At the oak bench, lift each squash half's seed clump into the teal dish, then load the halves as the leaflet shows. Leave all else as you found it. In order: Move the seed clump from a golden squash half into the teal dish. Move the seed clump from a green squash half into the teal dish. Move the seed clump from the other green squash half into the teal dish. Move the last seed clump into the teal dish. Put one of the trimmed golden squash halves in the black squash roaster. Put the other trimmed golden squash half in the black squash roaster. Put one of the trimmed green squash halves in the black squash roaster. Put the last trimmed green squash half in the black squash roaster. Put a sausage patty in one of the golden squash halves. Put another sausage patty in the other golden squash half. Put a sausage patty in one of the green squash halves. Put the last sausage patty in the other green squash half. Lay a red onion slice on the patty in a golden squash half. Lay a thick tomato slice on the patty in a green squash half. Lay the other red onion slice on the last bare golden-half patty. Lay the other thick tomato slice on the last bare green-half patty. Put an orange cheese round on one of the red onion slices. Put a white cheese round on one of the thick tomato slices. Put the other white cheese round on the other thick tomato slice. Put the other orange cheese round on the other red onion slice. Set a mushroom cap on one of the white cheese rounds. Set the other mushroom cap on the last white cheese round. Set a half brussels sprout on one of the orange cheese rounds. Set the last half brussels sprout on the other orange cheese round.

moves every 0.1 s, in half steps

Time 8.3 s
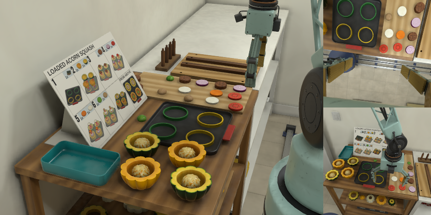C529 R580634557500600500536500593176e580450495

hold
B500504504
B500513516
B500527532
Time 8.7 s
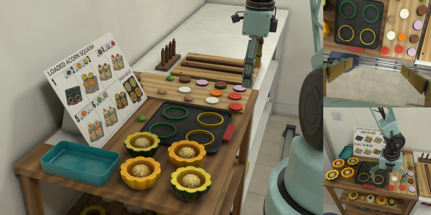C529 R575635555499600499534501594176e578450493

B501541547
B502552559
B504559567
B508562572
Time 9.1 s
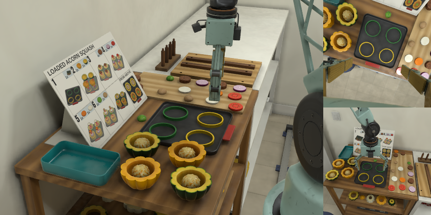C529 R539634530500600499517501599176e555450472

B511561572
B513557569
B514550562
B514540550
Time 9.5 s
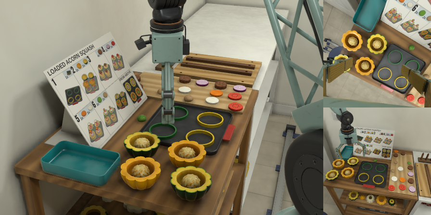C529 R500634497501600501498499600176e526450442

B511528536
B507515520
hold
hold
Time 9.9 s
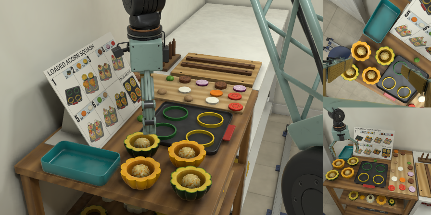C529 R490634488501600501493499600176e516449431

hold
hold
hold
hold
R513504499500502500460
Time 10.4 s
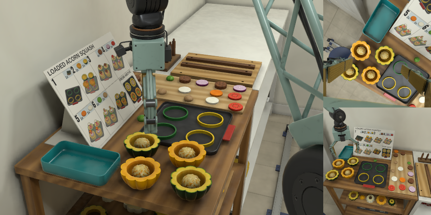C529 R490634488500600500493500600176e517450432

R530508496500504500460
R551514493500512500460
R563518492500520500500
R574524488500526500460
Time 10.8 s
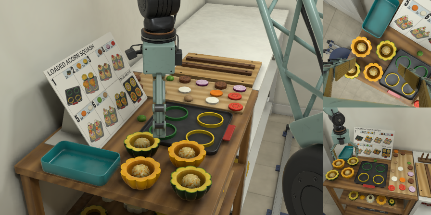C529 R499637487500600500501500600152e522449433

R580528489500528498460
R576534488500528498460
R565538492500524498460
R544540494498516498460
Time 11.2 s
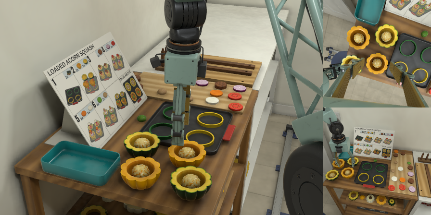C529 R515644485499600500520500598094e530451439

R526538495498508498460
R509530498500504498464
R502520498
R500512500500500498500
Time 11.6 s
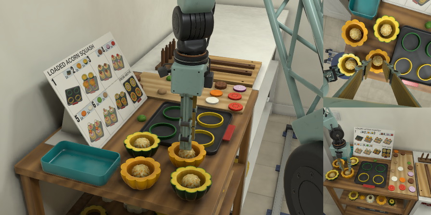C529 R518650484499600500525500597044e530455444

R500508502
hold
hold
hold
hold
